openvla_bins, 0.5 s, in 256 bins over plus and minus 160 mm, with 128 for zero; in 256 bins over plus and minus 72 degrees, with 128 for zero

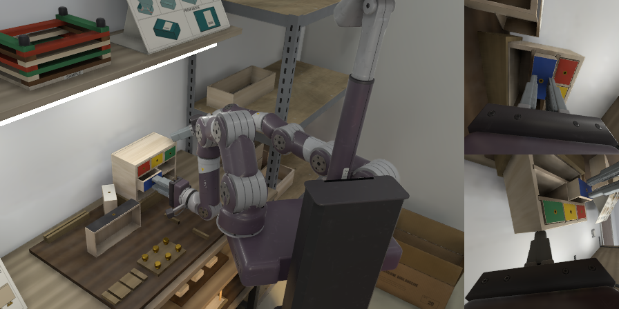R -208 -64 1653, -93 36 -1, 21 52 -83, 0. L -257 98 1566, -83 -33 45, 7 -86 -50, 20. Base. Camera 1042, 8 -86 -51

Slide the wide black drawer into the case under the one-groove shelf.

128 128 128 128 128 128 1 124 126 130 128 128 128 55 128 128 128
